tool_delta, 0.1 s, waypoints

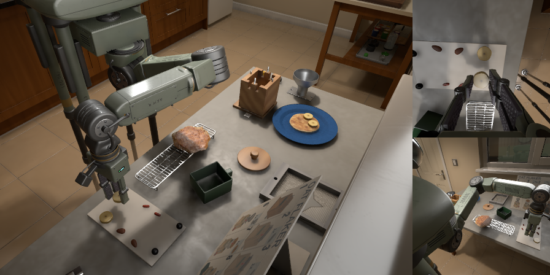R -225 644 490, 0 100 0, -83 0 56, 32. Base. Camera 711, 1 67 74, 100 -1 0

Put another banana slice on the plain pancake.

R500500497500500500499 B500500500
